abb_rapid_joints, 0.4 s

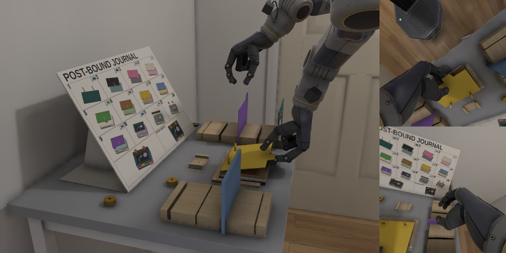R joints 42 87 -95 85 59 -53 78, 629 -161 190, 9 33 -94, 96 -29 -1, 25, tips 15 27 124, 24 67 125, 6 67 125, -10 40 66, -22 39 60. L joints 3 87 -119 80 72 -58 -93, 525 -2 54, 81 0 -58, 58 0 81, 12, tips 16 -33 124, 24 -60 126, 7 -61 126, -10 -41 59, -22 -41 53. Torso joints 598. Base. Camera 445 814 414, 30 -89 -34, -95 -31 -3
T_ROB_R: MoveAbsJ [42.4,87.4,-94.6,85.2,59.3,-53.4,77.6], vmax, fine, tool0;
T_ROB_R: g_MoveTo 25.4;
T_ROB_R: Set_thumb [14.6,26.8,123.9];
T_ROB_R: Set_index [24.0,66.9,125.5];
T_ROB_R: Set_middle [6.4,67.5,125.3];
T_ROB_R: Set_ring [-9.9,40.1,65.8];
T_ROB_R: Set_little [-21.6,39.1,59.8];
T_ROB_L: MoveAbsJ [3.0,87.4,-119.1,79.9,72.5,-58.4,-92.6], vmax, fine, tool0;
T_ROB_L: g_MoveTo 12.2;
T_ROB_L: Set_thumb [15.5,-33.3,124.2];
T_ROB_L: Set_index [24.1,-60.2,125.7];
T_ROB_L: Set_middle [6.6,-60.8,125.5];
T_ROB_L: Set_ring [-10.0,-41.5,58.7];
T_ROB_L: Set_little [-22.3,-40.7,52.8];
Set_torso [598.1];
Set_base [0.0,0.0,0.0];

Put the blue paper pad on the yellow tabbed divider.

T_ROB_R: MoveAbsJ [42.4,87.4,-94.6,85.1,59.3,-53.4,77.6], vmax, fine, tool0;
T_ROB_R: g_MoveTo 25.2;
T_ROB_R: Set_thumb [14.8,26.6,124.0];
T_ROB_R: Set_index [24.0,66.8,125.5];
T_ROB_R: Set_middle [6.3,67.5,125.3];
T_ROB_R: Set_ring [-9.9,40.0,65.7];
T_ROB_R: Set_little [-21.2,39.2,59.2];
T_ROB_L: MoveAbsJ [3.8,87.7,-118.7,84.6,72.0,-60.0,-89.3], vmax, fine, tool0;
T_ROB_L: g_MoveTo 13.9;
T_ROB_L: Set_thumb [15.6,-32.5,124.2];
T_ROB_L: Set_index [24.2,-61.1,125.7];
T_ROB_L: Set_middle [6.6,-62.3,125.6];
T_ROB_L: Set_ring [-10.0,-40.9,64.5];
T_ROB_L: Set_little [-20.6,-38.5,59.0];
Set_base [0.0,-0.1,0.0];
